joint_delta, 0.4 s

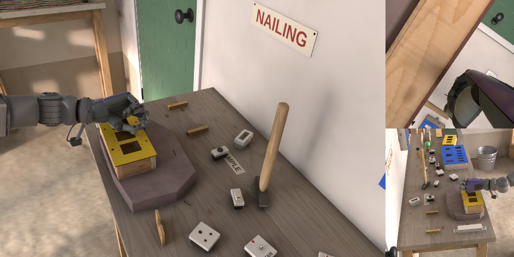R joints -16 71 46 -105 -39 28, 727 26 135, 52 -85 -12, 86 52 1, 0, tips 17 43 102, 20 52 102, 5 41 112, -7 29 64, -17 29 65. Torso joints 663. Base. Camera 543 -547 601, 37 69 -62, 89 -45 3

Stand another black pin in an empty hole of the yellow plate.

R500494501489498518500t502516489i503486488m500501501r499499499l502501501 B500500500
